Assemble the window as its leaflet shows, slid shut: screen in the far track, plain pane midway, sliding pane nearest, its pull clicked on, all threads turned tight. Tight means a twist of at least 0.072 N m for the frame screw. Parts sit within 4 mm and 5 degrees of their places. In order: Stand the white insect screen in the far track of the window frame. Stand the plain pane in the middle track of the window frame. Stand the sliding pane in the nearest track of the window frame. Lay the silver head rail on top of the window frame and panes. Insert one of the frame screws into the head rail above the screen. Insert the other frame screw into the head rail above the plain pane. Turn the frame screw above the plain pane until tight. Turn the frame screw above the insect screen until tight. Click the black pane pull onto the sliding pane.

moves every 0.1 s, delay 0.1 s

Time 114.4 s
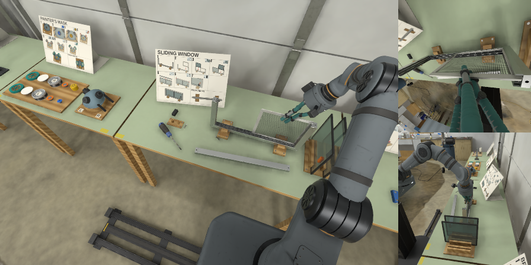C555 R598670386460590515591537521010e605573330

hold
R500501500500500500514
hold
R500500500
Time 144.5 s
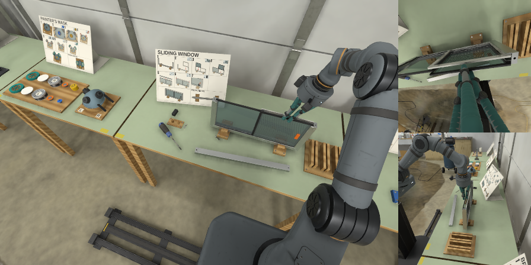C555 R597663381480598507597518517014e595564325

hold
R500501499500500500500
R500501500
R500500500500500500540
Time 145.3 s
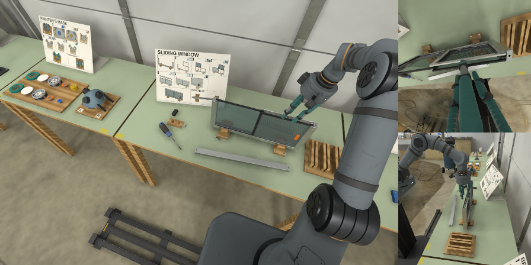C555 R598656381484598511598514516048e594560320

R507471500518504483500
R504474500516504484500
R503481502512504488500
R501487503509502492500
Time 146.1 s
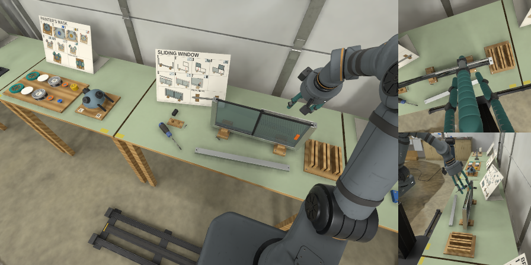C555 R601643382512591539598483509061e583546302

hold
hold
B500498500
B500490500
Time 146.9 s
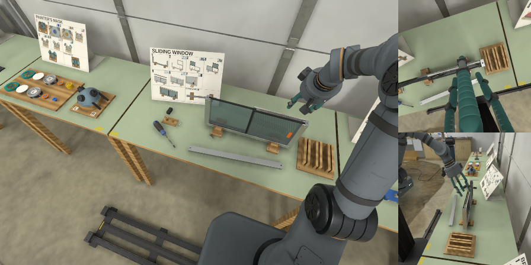C555 R602643382513591538598483509061e581546303

B501441499
B500441499
B500445499
B500453499
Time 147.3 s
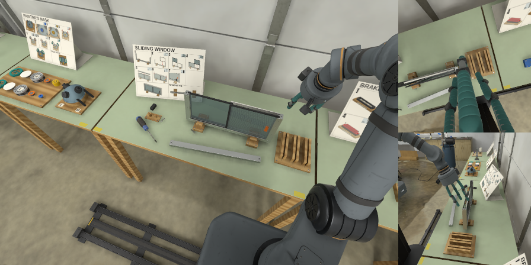C555 R601643382512591539598483509061e580546303

B501464499
B501476499
B500490500
hold
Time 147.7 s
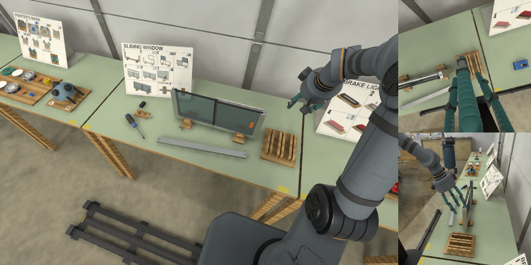C555 R601643382512591539598484509061e582546302

hold
hold
hold
hold
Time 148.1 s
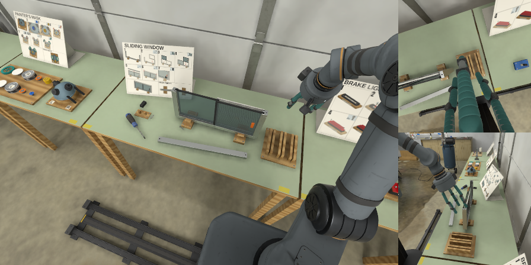C555 R601643382512591539598483509061e583546302

hold
hold
hold
hold
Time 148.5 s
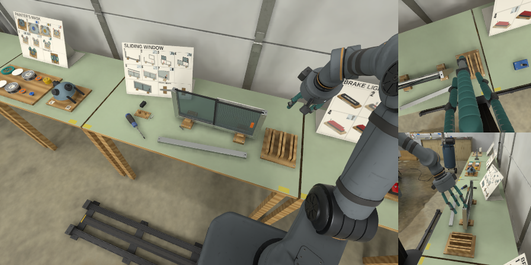C555 R601643382512591539598483509061e583546302

R486501499499499500500
R470503498497499501500
R457504498496498501500
R449505498495498501500
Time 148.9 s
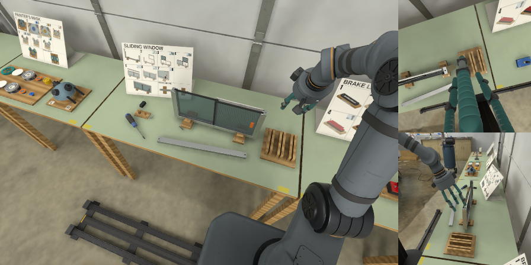C555 R593644381511593536598484510061e580545303

R446505497495498502500
R446505497495498502500
R446505497494497502500
R446506497494497501500
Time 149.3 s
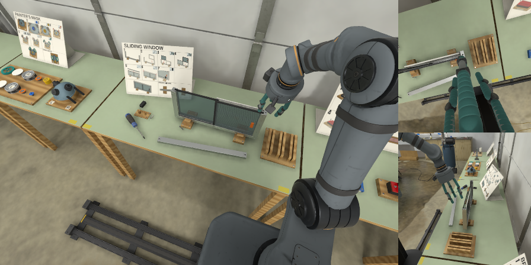C555 R569646380508595530598487515061e569545306

R447509497495497501500
R448512497495497502500
R450518497494498502500
R453525498495498502500
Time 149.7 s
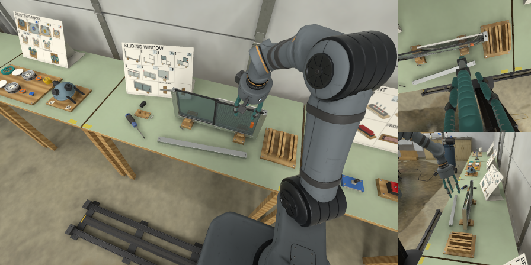C555 R546650378505598522598490520061e558547312

R457532498495497502500
R460536497495497502500
R463538498495497501500
R464540498495497501500
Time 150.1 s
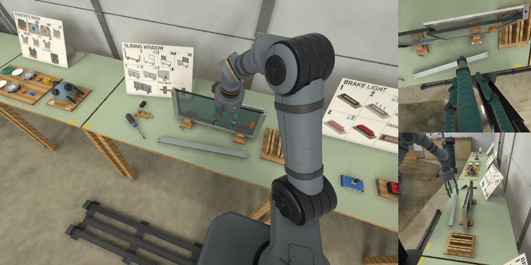C555 R525667377503599512597494525061e542556326

R465540498496498502500
R465540498496498502500
R466541498495497502500
R469542498495497502500
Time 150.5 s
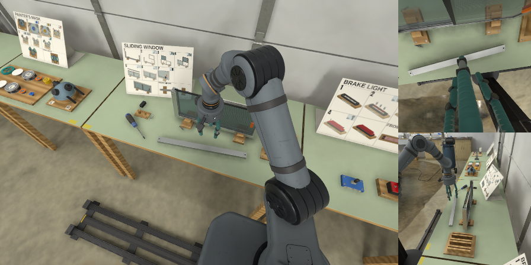C555 R511683376502600505596497528061e532566334

R478540499497498501500
R488535500499499501500
R495525500
R499515500500500501500
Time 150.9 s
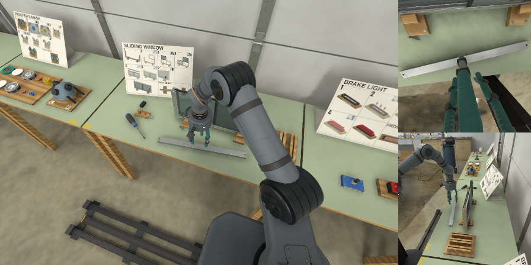C555 R503700375501600500595499530061e523580341

R500507501
hold
hold
R500500500
hold
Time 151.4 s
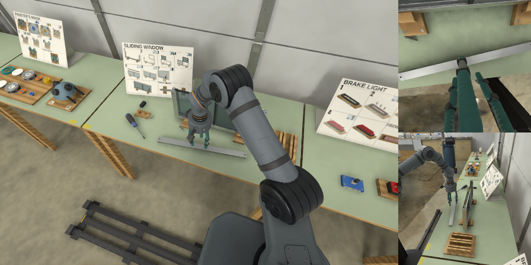C555 R503702375500600500595500530061e522583342

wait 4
R501500501
hold
hold
hold
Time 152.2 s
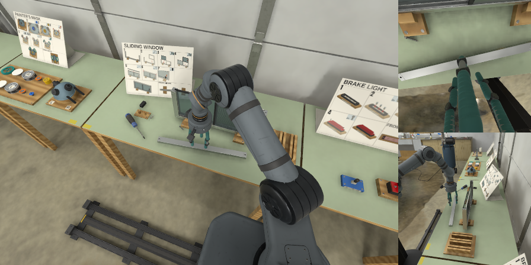C555 R503702376500600500595500530061e522583342

R500514499
R500527498
R499529499
R499524500501499501500
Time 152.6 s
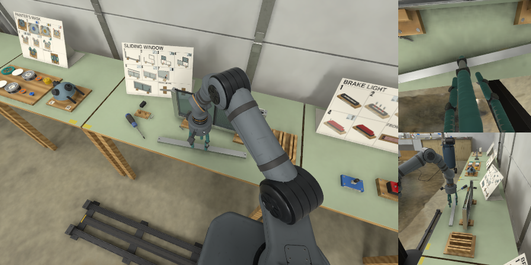C555 R503708375500600500595500530061e521588344

R500515500
R500507500
R500503500
hold
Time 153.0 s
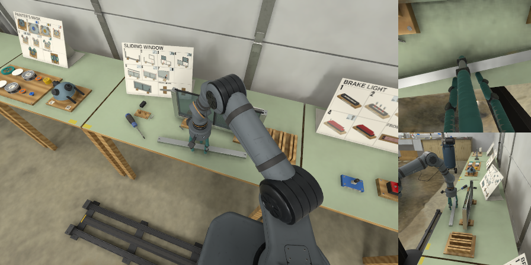C555 R503716375500600500595500531061e520593346

hold
R500500500500500500460
R500500500500500500460
R500500500500500500460
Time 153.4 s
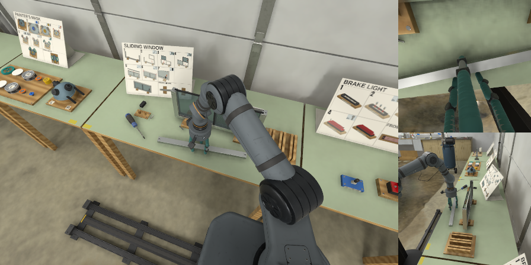C555 R503716375500600500595500531059e520594346

R500500500500500500460
R500500500500500500460
R500500500500500500460
R500500500500500500460
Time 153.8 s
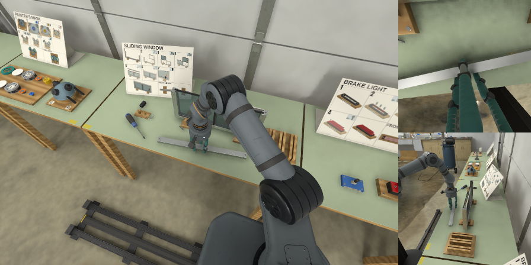C555 R503716375500600500595500531045e520594345

R500500500500500500490
R500500500500500500490
R500500500500500500490
hold
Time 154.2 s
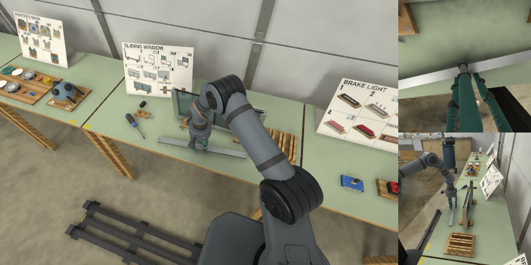C555 R503716375500600500595500530044e520593345

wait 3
R500487500
R502473500
R508460502
R516454503500502500500
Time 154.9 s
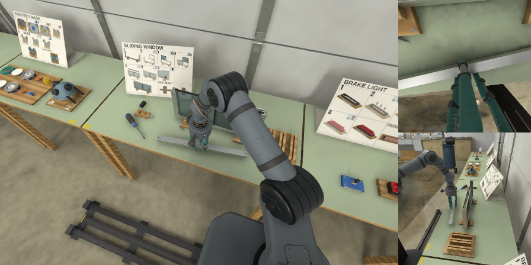C555 R503711375500600500595500530044e521589344

R523454505499503500500
R527457506499503499500
R530458507500503499500
R530458507500503500500
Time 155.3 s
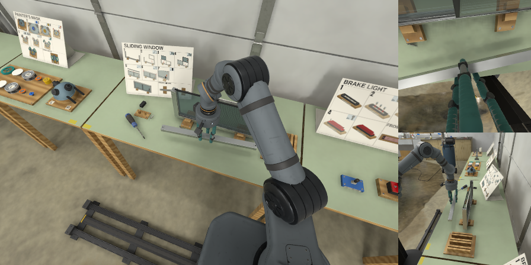C555 R512691377500600500596500527044e530575340

R531459506500503500500
R531460507500503500500
R531459507500503499500
R531459507500503499500
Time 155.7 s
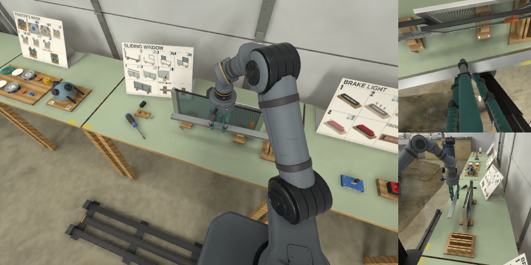C555 R525674380499600500597501523044e542564335

R532460508500503500500
R533462511500503500500
R535468516
R535476522
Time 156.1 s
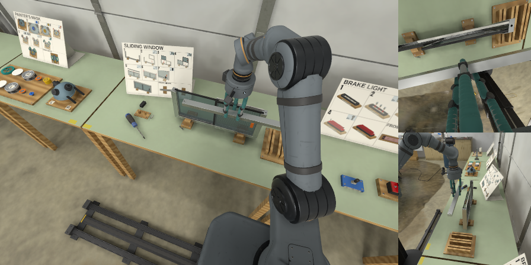C555 R541654385500600500598500519044e553558331

R531489525500501500500
R525500525
R517503520
R511501514
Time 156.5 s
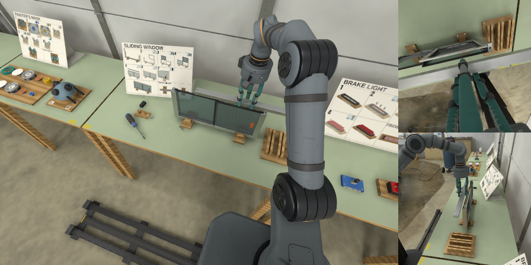C555 R554651395499600499598501519044e558565338

R505500506
R501499501
hold
hold
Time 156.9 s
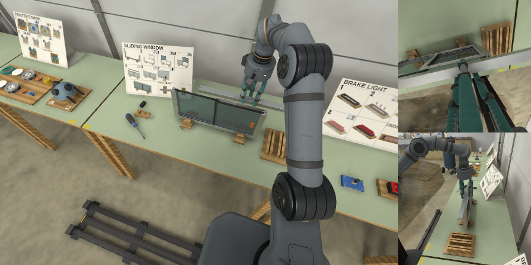C555 R556652397499600500598501519044e559567339

B500501500
B499509500
B499523500
R497499500500500499500 B500538500
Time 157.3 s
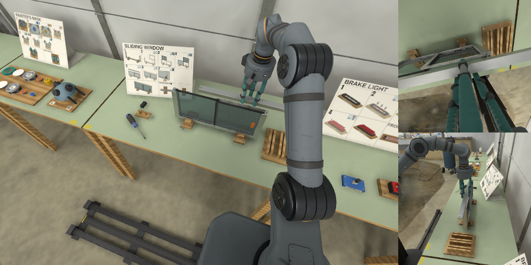C555 R555652398499600500598501518044e559567339

B500549500
B499554500
B499553500
B500546500
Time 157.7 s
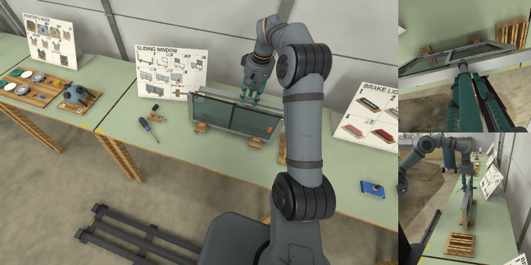C555 R556652397500600499598500519044e562567338

B500534500
B500518500
hold
hold
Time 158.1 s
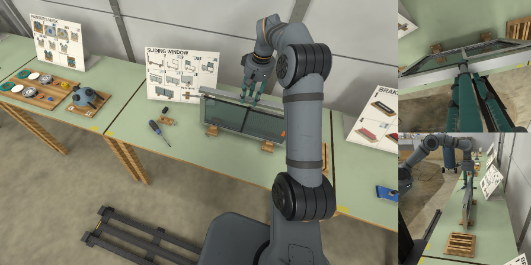C555 R556652397501600499598500519044e559567339

hold
hold
hold
hold
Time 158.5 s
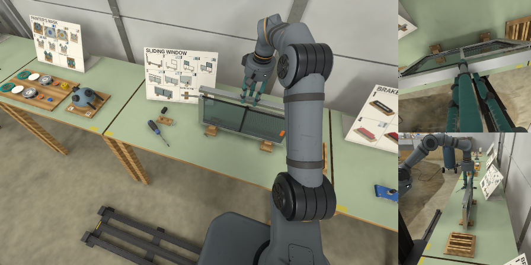C555 R556652397500600500598500519044e559567339

R501498499
hold
hold
hold
